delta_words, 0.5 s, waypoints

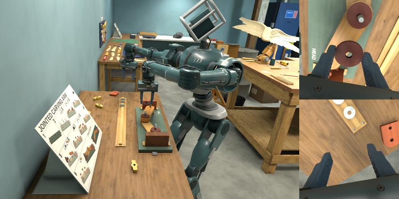R -120 470 1524, -2 100 -1, -95 -2 32, 60. L 13 501 1191, -1 100 8, -100 -1 -8, 46. Base. Camera 631, 2 38 93, 100 -6 0

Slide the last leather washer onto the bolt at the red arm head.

R right 0 L right 20 down 15 away 30 tipaway 0 close 10 B500500500
